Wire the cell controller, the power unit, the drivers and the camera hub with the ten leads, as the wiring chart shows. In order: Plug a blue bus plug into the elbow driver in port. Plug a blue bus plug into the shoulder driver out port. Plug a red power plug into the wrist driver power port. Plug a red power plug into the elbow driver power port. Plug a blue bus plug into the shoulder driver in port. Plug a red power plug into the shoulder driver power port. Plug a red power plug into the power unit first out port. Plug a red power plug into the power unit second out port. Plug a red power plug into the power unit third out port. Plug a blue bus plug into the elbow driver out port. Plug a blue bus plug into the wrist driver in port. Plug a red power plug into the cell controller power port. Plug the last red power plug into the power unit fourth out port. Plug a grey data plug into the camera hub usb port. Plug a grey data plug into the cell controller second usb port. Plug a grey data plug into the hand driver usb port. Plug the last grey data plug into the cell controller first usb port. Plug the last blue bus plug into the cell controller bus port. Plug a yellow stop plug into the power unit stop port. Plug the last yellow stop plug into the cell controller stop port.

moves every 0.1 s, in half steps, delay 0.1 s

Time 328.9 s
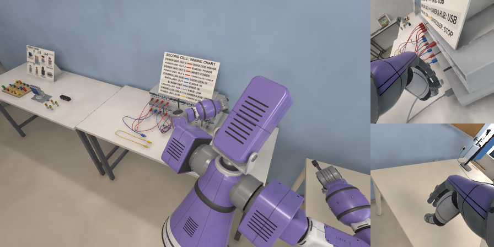C544 R662731375501600509599498511025t515527624i524567625m507566625r490541566e639683291 L532748519504599510590501457011t514466624i524440625m506440625r489457556e489698463

L514498532
L512498523
L510498518500500500500
L509500517
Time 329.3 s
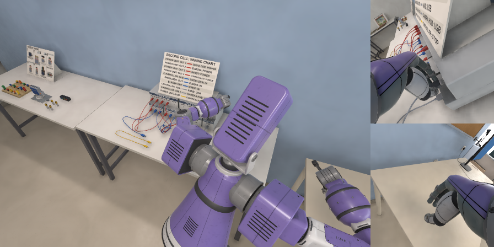C544 R662731375501600509599498511025t515527624i524567625m507566625r490541566e639683291 L535748525505599511590500457011t514466624i524440625m506440625r489457556e495698464

L506500510
hold
Lt504481493m500510495
hold
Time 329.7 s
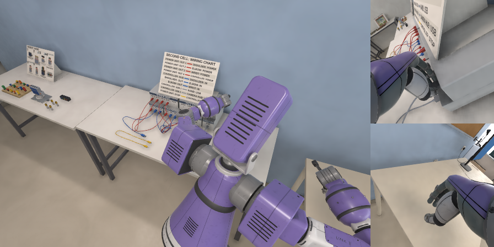C544 R662731375501600509599498511025t515527624i524567625m507566625r490541566e639683291 L535748526505599511590500457011t513466623i524440625m506439625r489457556e496698464

Lt504477491i498511496m500512494
Lt505472488i498514495m500515493
L502500504t505471487i498515494
L506500506t505470487m499516493
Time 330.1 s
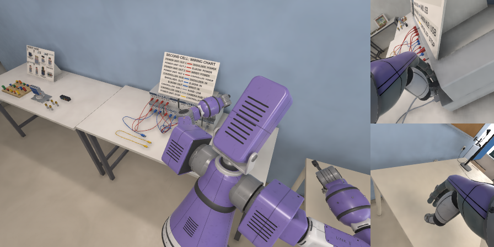C544 R662731375501600510599498511025t515527624i524567625m507566625r490541566e639683291 L535748526505599511590500457011t514466623i524440625m507439624r489457556e496698464

L508498510
L512498512
L513498513
L514498511
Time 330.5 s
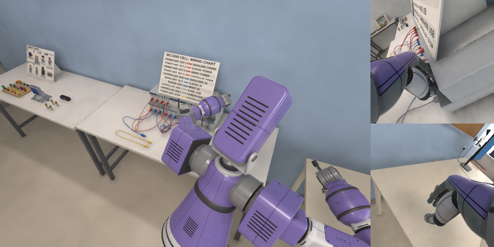C544 R662731374501600510599498511025t515527624i524567625m507566625r490541566e639683291 L535748527504599511591501458011t512465623i524440625m506439625r489457556e498697464

L515500509t508471487m499517492
L515500506
L515500506
L516500507
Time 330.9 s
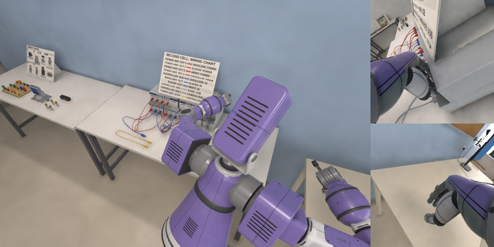C544 R662731374501600510599498511025t515527624i524567625m507566625r490541566e639683291 L536748528504599511591501458011t513465623i524439625m505439625r489457556e499697464

L518500506
Lt505470486i497516494m500515493
hold
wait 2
L506500501
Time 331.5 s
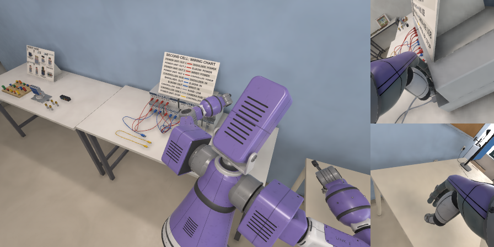C544 R662731374501600510599498511025t515527624i524567625m507566625r490541566e639683291 L536748528504599511591501458011t512464623i522438625m505439625r489457556e500697464

L498500496
L496502495
L496500495
hold
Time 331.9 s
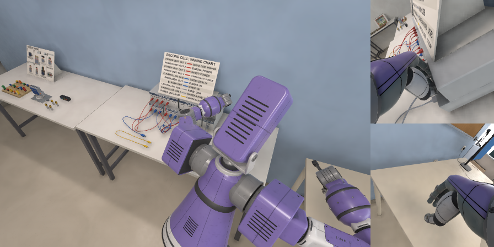C544 R662731375501600509599498511025t515527624i524567625m507566625r490541566e639683291 L536748527505599511590500457011t514465623i523439625m506439625r489457556e497698464

L498500496
hold
hold
L500500500500500500500
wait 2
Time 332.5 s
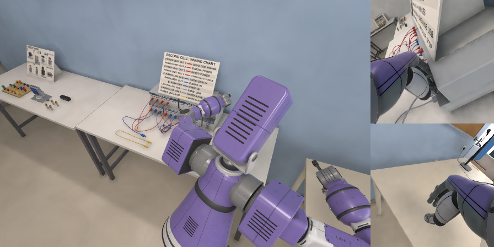C544 R662731375501600509599498511025t515527624i524567625m507566625r490541566e639683291 L536748527505599512590500457011t514465623i523439625m506439625r489457556e497698464

hold
L500500500
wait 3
Lt502479492i499512496m500511495
Lt501494498i500504499m500503499
Lt500501500i500499500m500499500
Lt500501500i499498500
Lt500501500i499498500m500498500
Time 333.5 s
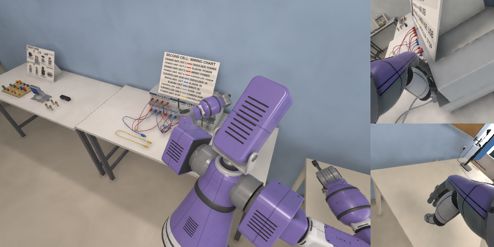C544 R662731375501600509599498511025t515527624i524567625m507566625r490541566e639683291 L536748527505599512590500457015t514467624i523437625m506437625r489457556e497698464

Lt500502500i500498500m500498500
Lt500506500i500495500m500494500r500501502
Lt501506500i501496500r501502506
Lm500497500r501503506
Lr501502507
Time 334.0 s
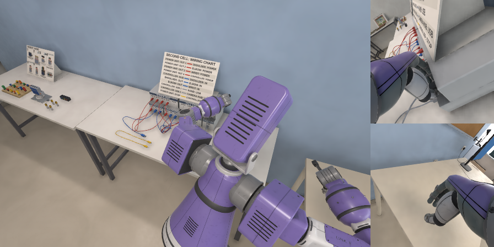C544 R662731375501600509599498511025t515527624i524567625m507566625r490541566e639683291 L536748527505599511590500457025t514473624i523433625m506432625r490458559e497698464

L498496496r500501505
L490482485501502498500t500501501
L480466474504504498500
L468450464513508494500r500500501
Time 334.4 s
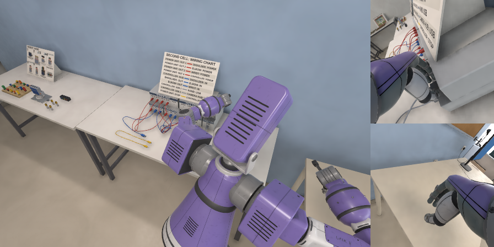C544 R662731375501600509599498511025t515527624i524567625m507566625r490541566e639683291 L535745525506599512590500456027t515474624i523432625m506432625r490460565e492697464

L462448461522514490500
L470460464527516486500
L491480464525516485500
L530502457519516488500
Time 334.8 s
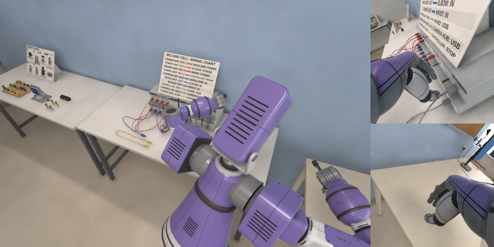C544 R662731375501600510599498511025t515527624i524567625m507566625r490541566e639683291 L529736518516595528585501447027t514475625i523432625m506432625r490460566e473693461

L563518449510516492500
L584530450501514498500e545532506
L585534455495512504500e568534508
L588534457491510507500e580538506
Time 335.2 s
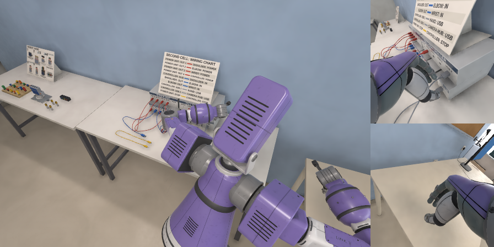C544 R662731375501600509599498511025t515527624i524567625m507566625r490541566e639683291 L543740508523592531579501438027t514475625i523432625m506432625r490460566e481698461

L590536458490508508500e590538502
L589538460489508510500e593534497
L589538460488508512500e596528492
L589540460486508512500e597524486
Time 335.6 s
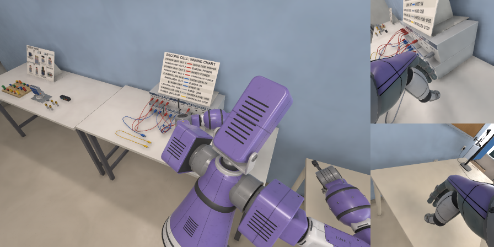C544 R662731375501600509599498511025t515527624i524567625m507566625r490541566e639683291 L562748499518596523575501433027t514475625i523432625m506432625r490460566e501706461

L588542462487508513500e597520481
L587548463488510512500e596516476
L578550467488510512500e586512472
L559546475492508509500
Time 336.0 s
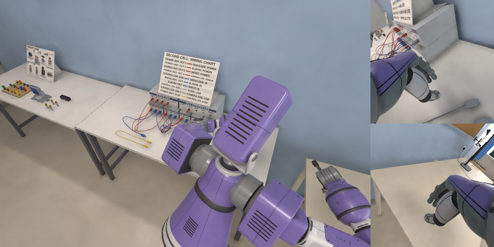C544 R662731375501600509599498511025t515527624i524567625m507566625r490541566e639683291 L580758491510599512570502429027t514475625i523432625m506432625r490460566e521709456

L535540484495506504500
L515522495
L504508498500502500500
hold
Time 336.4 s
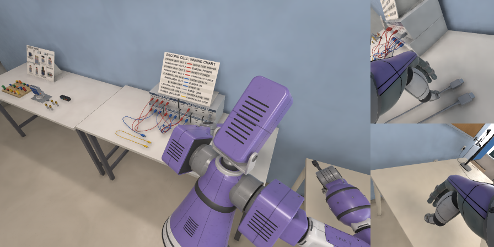C544 R662731375501600509599498511025t515527624i524567625m507566625r490541566e639683291 L586765488507599509567502426027t515475625i523432625m506432625r490460566e527711453

hold
L522512522500498500500
L541528541500496500500
L543548537
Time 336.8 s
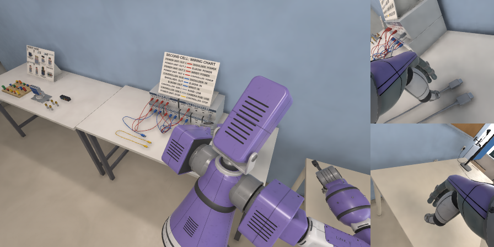C544 R662731375501600509599498511025t515527624i524567625m507566625r490541566e639683291 L589766491506599509568502427027t515475625i523432625m506432625r490460566e533710450

L530560527501498498500
L515540514
hold
hold
